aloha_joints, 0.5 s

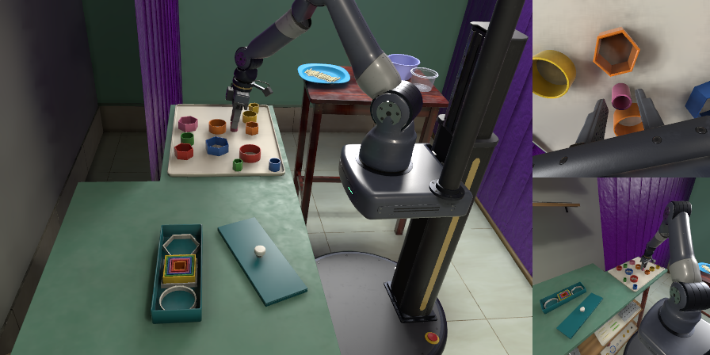R joints 40 48 85 10 40 -46, 466 -310 37, 18 -1 -98, 3 100 0, 40. Torso joints 486. Base. Camera 581 1075 754, -14 -82 -56, -99 13 6
[0.700, 0.839, 1.476, 0.178, 0.690, -0.801, 0.36, 0.486, 0.000, 0.000, 0.000]

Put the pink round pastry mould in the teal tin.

[0.700, 0.848, 1.474, 0.177, 0.682, -0.792, 0.14, 0.486, 0.000, 0.000, 0.000]
